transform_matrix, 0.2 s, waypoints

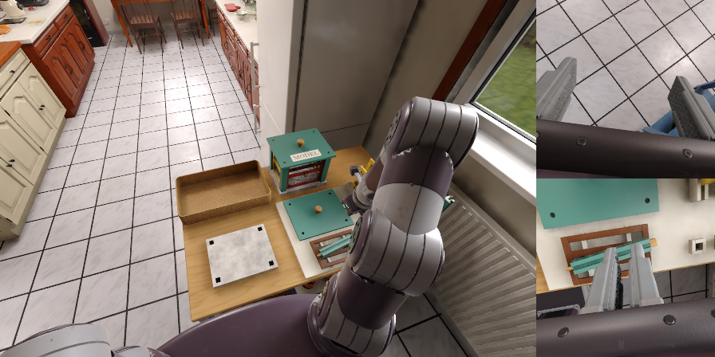R 351 -418 1013, 27 -13 -95, 4 -99 15, 13. L 132 437 1031, 47 49 -73, 72 -69 0, 94. Base. Camera 15 -23 1676, 63 -19 -75, -29 -96 0
right matrix: 0.961 0.041 0.274 0.351 0.081 -0.988 -0.134 -0.418 0.265 0.151 -0.952 1.013; gripper: 0.013
left matrix: 0.508 0.722 0.471 0.132 0.528 -0.692 0.492 0.437 0.681 -0.001 -0.732 1.031; gripper: 0.094
base: 0.000 0.000 0.000

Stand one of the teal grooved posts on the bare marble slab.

right matrix: 0.972 0.118 0.203 0.347 0.162 -0.963 -0.217 -0.411 0.170 0.244 -0.955 1.003; gripper: 0.016
left matrix: 0.507 0.722 0.471 0.132 0.528 -0.692 0.492 0.437 0.681 -0.001 -0.732 1.031
